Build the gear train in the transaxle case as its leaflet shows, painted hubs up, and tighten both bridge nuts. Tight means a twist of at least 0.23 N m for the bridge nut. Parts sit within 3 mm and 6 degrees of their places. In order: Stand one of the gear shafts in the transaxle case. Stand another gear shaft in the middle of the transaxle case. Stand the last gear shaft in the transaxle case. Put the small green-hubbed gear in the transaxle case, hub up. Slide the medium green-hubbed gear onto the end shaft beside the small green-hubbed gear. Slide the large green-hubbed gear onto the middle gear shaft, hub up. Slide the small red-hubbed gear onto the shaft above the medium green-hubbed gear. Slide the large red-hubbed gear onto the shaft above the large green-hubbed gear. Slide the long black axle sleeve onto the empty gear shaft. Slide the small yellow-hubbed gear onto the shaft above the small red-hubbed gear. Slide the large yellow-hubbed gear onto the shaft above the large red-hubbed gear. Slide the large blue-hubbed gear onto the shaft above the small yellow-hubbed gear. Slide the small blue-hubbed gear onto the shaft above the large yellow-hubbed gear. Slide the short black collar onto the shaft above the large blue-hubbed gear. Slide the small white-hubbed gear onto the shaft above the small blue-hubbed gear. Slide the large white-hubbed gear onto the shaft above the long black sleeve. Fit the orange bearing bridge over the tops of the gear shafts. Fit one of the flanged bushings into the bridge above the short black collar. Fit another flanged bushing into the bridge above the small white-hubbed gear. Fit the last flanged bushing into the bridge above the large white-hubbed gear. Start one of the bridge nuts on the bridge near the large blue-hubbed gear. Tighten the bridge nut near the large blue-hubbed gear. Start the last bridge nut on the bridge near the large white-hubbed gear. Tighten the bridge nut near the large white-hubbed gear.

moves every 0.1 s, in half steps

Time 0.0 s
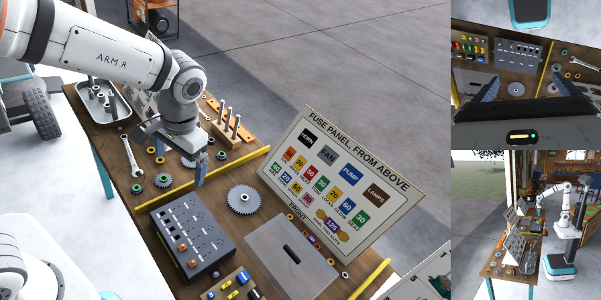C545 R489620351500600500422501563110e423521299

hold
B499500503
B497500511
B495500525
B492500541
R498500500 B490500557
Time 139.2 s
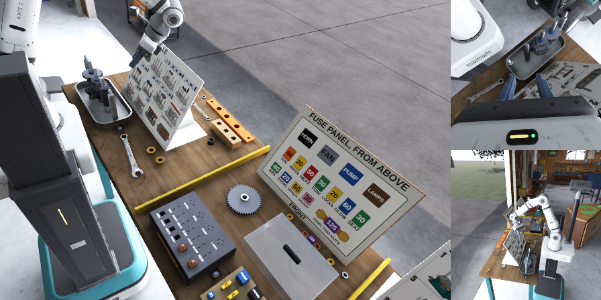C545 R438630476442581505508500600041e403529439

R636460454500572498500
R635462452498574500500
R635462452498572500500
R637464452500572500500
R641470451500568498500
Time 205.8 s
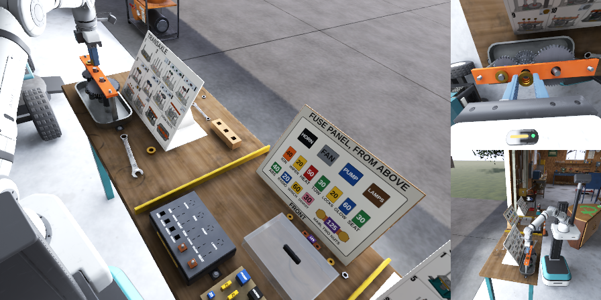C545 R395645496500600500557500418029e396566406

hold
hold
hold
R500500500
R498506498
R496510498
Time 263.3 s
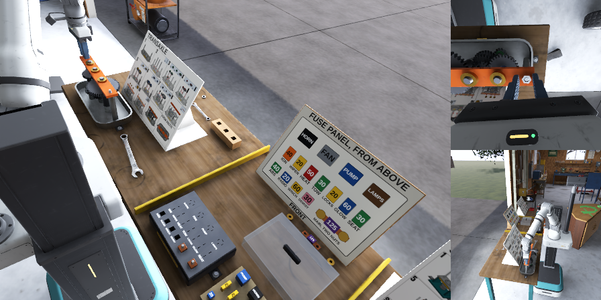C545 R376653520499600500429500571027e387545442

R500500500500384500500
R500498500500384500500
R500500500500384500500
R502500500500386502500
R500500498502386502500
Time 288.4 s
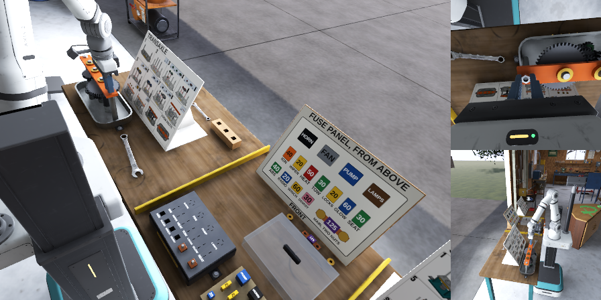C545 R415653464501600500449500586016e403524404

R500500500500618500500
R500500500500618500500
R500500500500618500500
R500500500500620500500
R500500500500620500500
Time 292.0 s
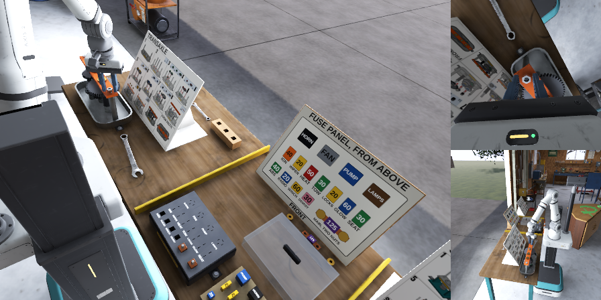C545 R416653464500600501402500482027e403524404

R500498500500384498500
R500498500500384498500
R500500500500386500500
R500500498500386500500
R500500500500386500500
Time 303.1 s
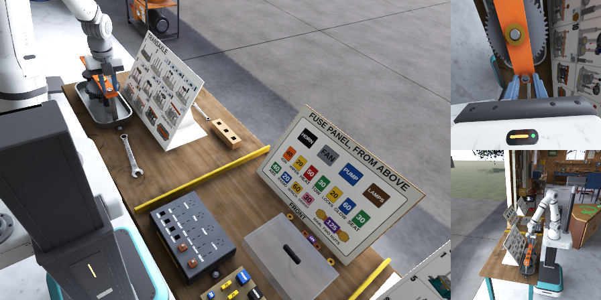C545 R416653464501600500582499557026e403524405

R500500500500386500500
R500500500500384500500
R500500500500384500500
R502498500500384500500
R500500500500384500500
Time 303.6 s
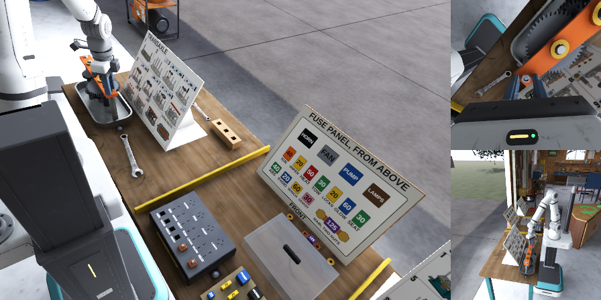C545 R416653464501600501496499600026e403524404

R500500500500386500500
R500500500498386500500
R500500500498384500500
R500500500500384500500
R500500500500386500500
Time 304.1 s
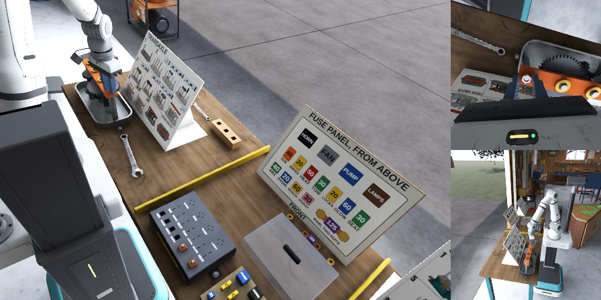C545 R416653464501600501413500550026e403524404

R500498500500386500500
R500500500500384500500
R500500500500384500500
R500500498500384500500
R500500500500386500500
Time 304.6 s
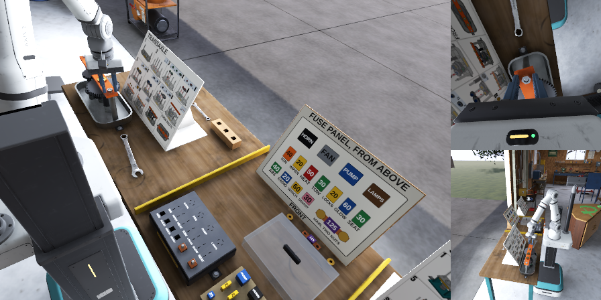C545 R416653464500600501412500453026e403524404

R500500500500386500500
R500500500500384500500
R500500500500384500500
R500500500500384500500
R500498500500386500500
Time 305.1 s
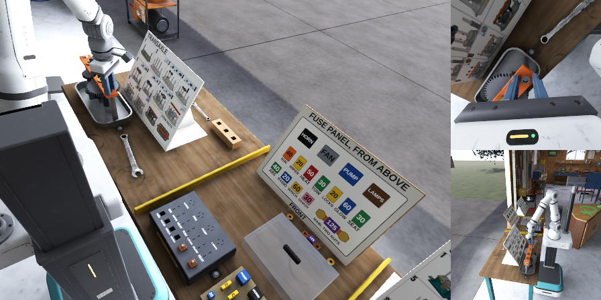C545 R416653464499600500492500400026e403524405

R500498500500386500500
R500500500502392500487
R500500500502428500500
R500500500500478500500
R500500500500540500500
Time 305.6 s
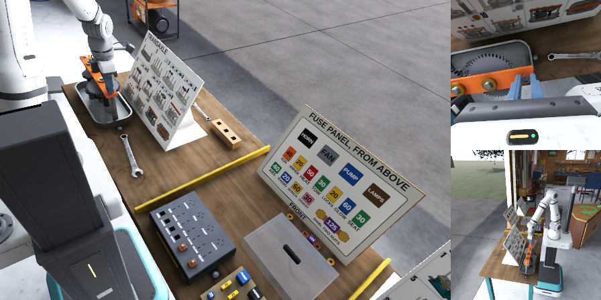C545 R415653464500600500548500412017e403524405

R502500498500586500500
R502500498500612500500
R502500498500616500496
R502500498500616500500
R502500500500616500500
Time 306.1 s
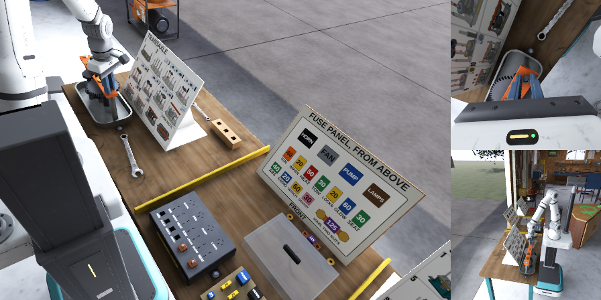C545 R416653464500600501456501410017e403524404

R502500500498616500500
R502500500500616500500
R502500500500616500500
R502500500500616500500
R502500500500616500500
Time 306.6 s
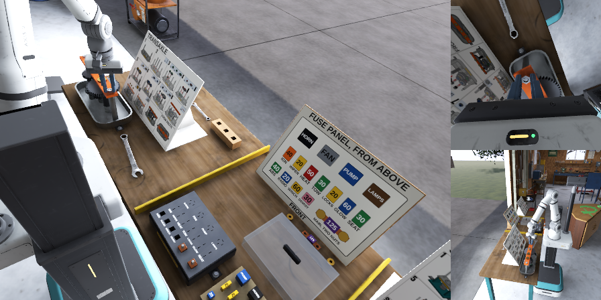C545 R415653464500600501401500489016e403524404

R502500500500616500500
R502500500500616500500
R504500500500616500500
R504500500500616500500
R504500500500616500500
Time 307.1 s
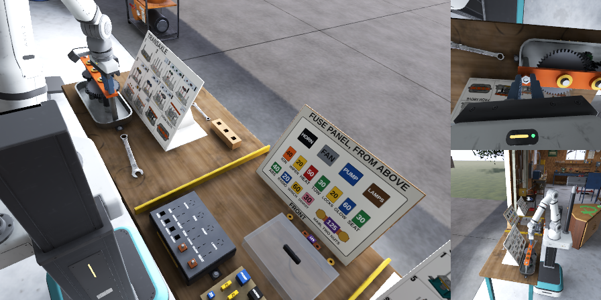C545 R415653464501600501437500578016e403524404

R504500500500616500500
R504500500500618500500
R504500500500616500500
R504500500500616500500
R504500498500616498500
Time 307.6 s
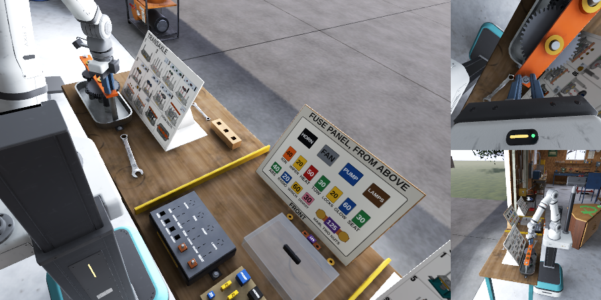C545 R415654464500600500533499595016e403524405

R504500498500616498500
R504500498500616500500
R504500498500616500500
R504500498498616500500
R504500498498610500510
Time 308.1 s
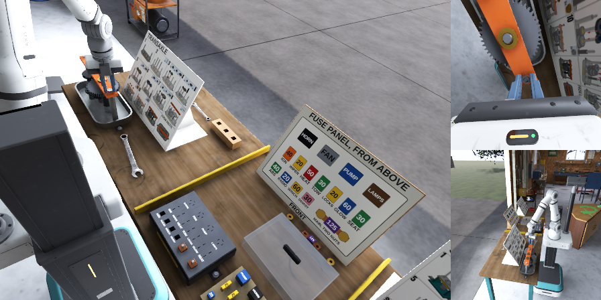C545 R415654464500600500597500524017e403524405

R504500498500572500500
R504500498500530498500
hold
R498500500
hold
hold
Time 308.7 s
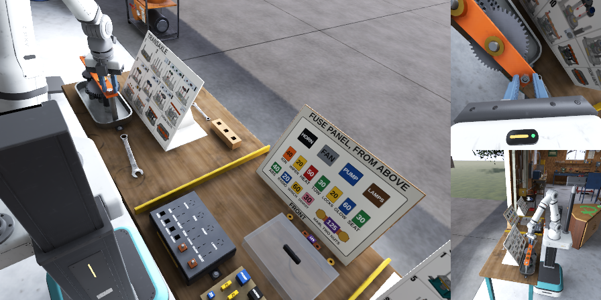C545 R416654464501600500600499501027e403524405

hold
hold
R500500500500456500500
R500500500500410500500
R500500500500386500500
R500500500500384500500
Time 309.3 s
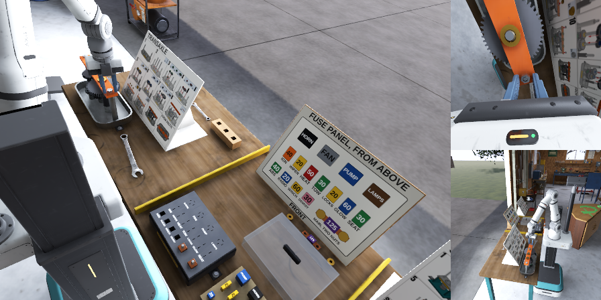C545 R416654464501600500587499549027e403524405

R500500500500384500500
R500498500500386500500
R500498500498386500500
R500500500498384500500
R500500500500384500500
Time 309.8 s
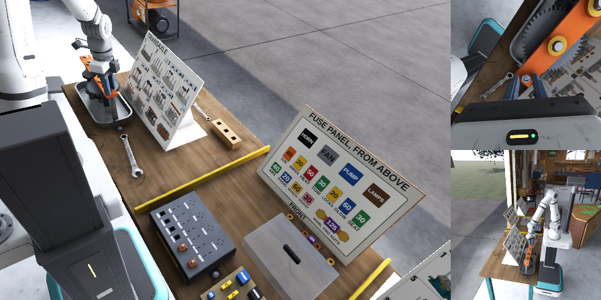C545 R416654464501600500506500600027e403524405

R500500500500386500500
R500500500500386500500
R500500500500384500500
R500500500500384500500
R500500498500384500500
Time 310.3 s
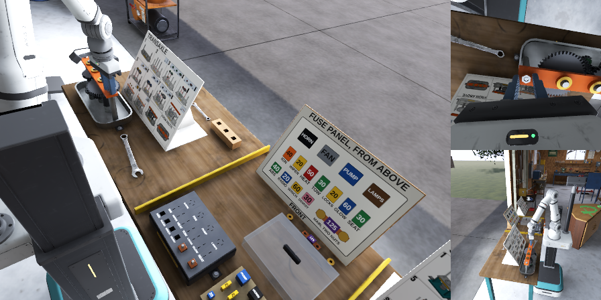C545 R416654464501600501419500558027e403524404

R500500500500386500500
R500500500500386500500
R500500500500384500500
R500500500500384498500
R502500500500384498500
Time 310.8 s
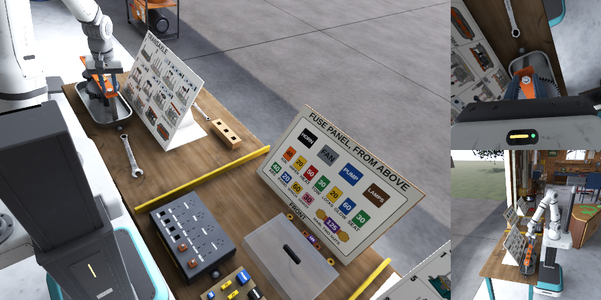C545 R416654464500600501407500462027e403524405

R500500500500386500500
R500498500500386500500
R500498500500384500500
R500500500500384500500
R500500500500384500500
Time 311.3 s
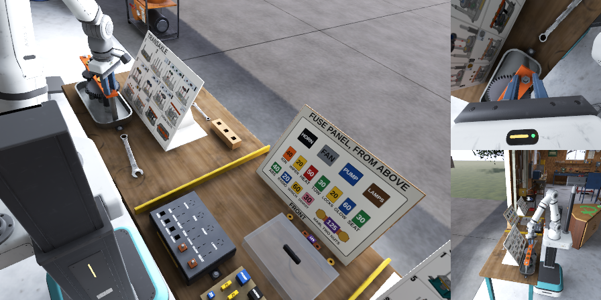C545 R416654464500600500483500402027e403524405

R500500500500386500500
R500500500500392500487
R500500500500430500500
R500500500500478500500
R500498500500540500500
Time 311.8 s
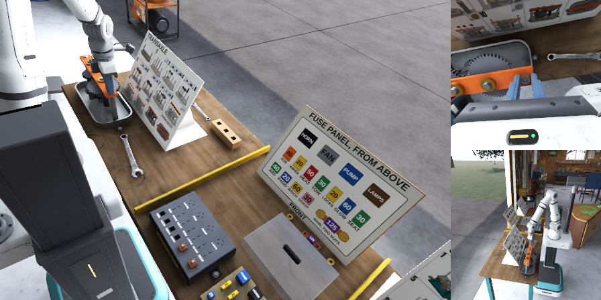C545 R416654464500600500550500413018e403524405

R502500498500586500500
R502500498500612500500
R502500498500616500496
R500500498500616500500
R500500498500616500500
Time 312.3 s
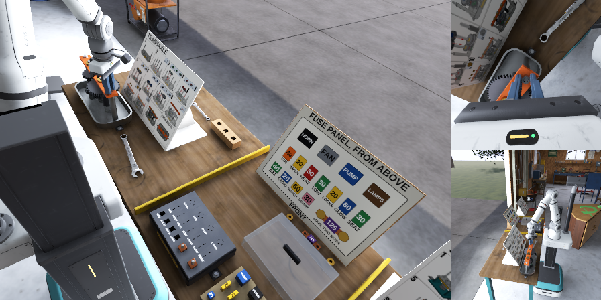C545 R416654464499600501475501403017e403524405

R502500500498616500500
R502500500498616500500
R502500500500614500500
R502500500500614500500
R502500500500616500500
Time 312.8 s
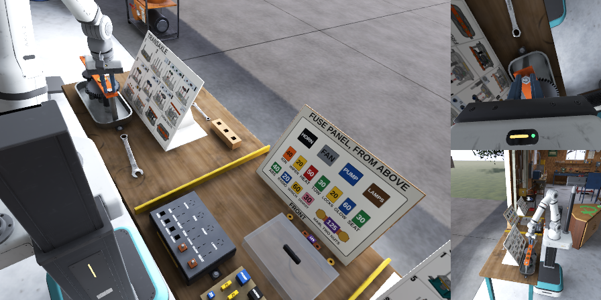C545 R415654464500600501402500479017e403524405

R502500500500616500500
R502500500500616500500
R504500500500614500500
R504500500500616500500
R504500500500616500500
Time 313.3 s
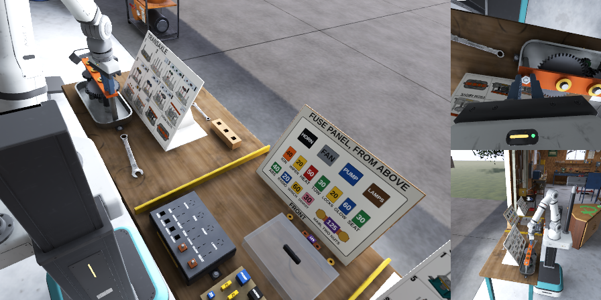C545 R415654464501600501430500571016e403524405

R504500500500616500500
R504500500500614500500
R504500500500614500500
R506500499500616500500
R506500497500616498500
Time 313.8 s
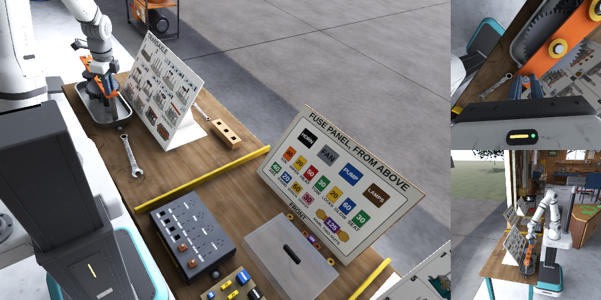C545 R415654464500600500523500597017e403524405

R506500497500616498500
R504500498500616498500
R504500498500616500500
R504500498500614500500
R504500498498608500510
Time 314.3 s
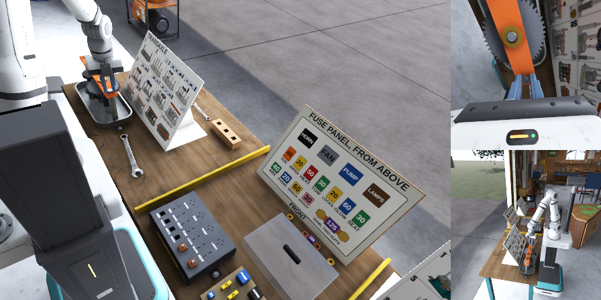C545 R415654464500600500595499533017e403525405

R504500496498570500500
R504498496500530500500
R502498498
R500500500500500498500
hold
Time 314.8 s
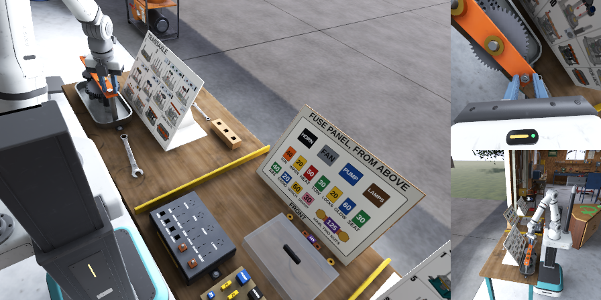C545 R416654463501600500600499501027e403524405

hold
R500498500
hold
hold
hold
R500500500500454500500
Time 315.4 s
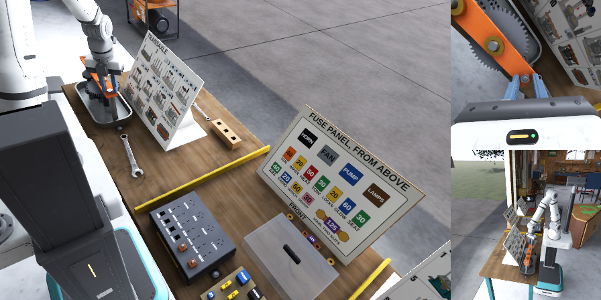C545 R416654464501600500600499502027e403524405

R500500500500410500500
R500500500500386500500
R500500500500386500500
R500500500500386500500
R500500500498384500500
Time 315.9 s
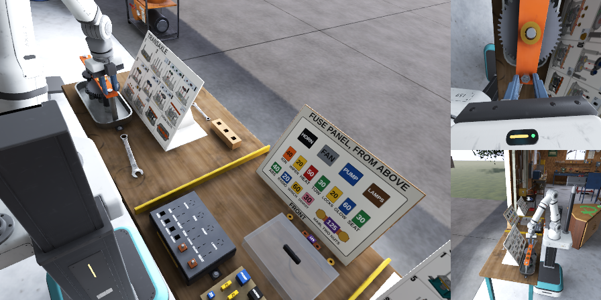C545 R416654464501600500561499579027e403524405

R500500500498384500500
R500500500500384500500
R500500500500386500500
R500498500500386500500
R500500500500384500500
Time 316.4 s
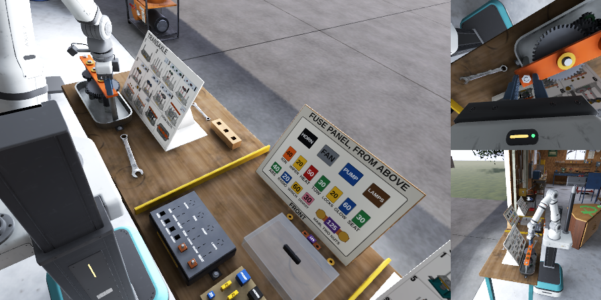C545 R416654464501600501466500594027e403524405

R500500500500384500500
R500500500500384500500
R500500500500386500500
R500500500500386500500
R500500500500386500500
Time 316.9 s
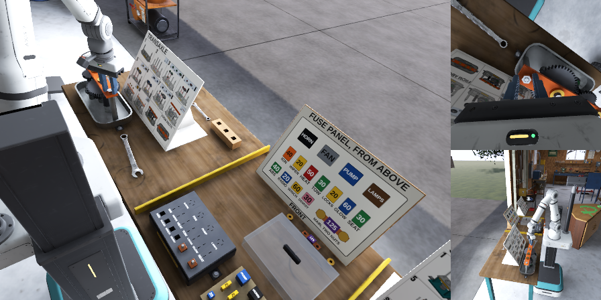C545 R416654464500600501402500522027e403524405

R500498500500384500500
R500500500500384498500
R500500500500384498500
R500500500500384500500
R500500500500386500500
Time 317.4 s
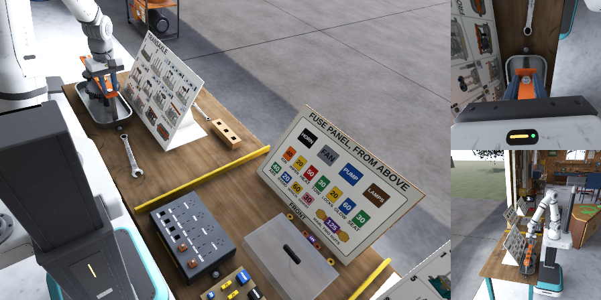C545 R416654464500600501430500429027e403524405

R500500498500386500500
R500500498500384498500
R500498500500384500500
R500498500500384500500
R500500500500392500500
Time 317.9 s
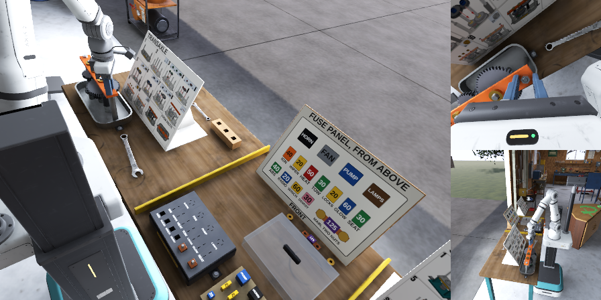C545 R416654464500600500523500403027e403524405

R500500500500430500500
R500500500500472500500
hold
R500500500500500500474
hold
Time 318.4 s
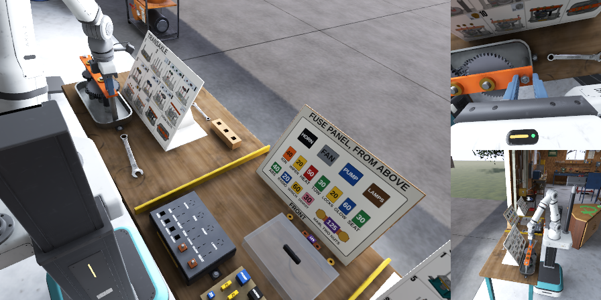C545 R416654463500600500552500414024e403525405

hold
R502500498
R502500498500508500500
R502500498500546500500
R502500498500586500500
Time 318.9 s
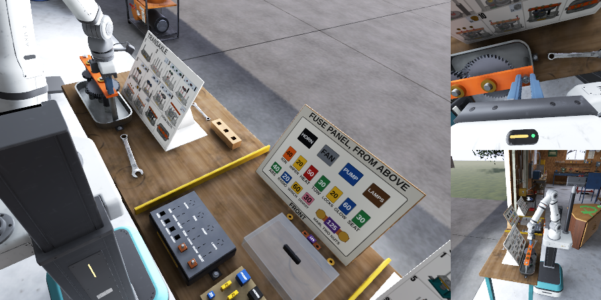C545 R415654464500600500542500409016e403525405

R502500498500610500500
R502500498500616500500
R502500498500618500500
R502500498500618500500
R502500500500618500500
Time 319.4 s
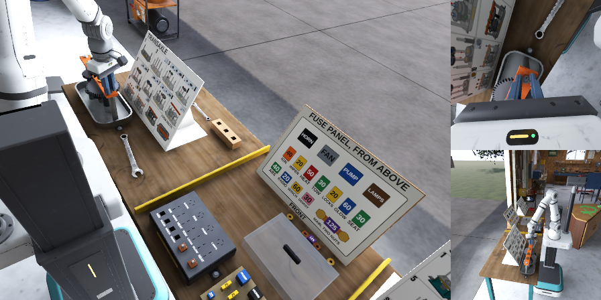C545 R415654464500600501448501415016e403524405

R502500500500616500500
R502500500500616500500
R502500500500618500500
R502500500500618500500
R502500500500618500500
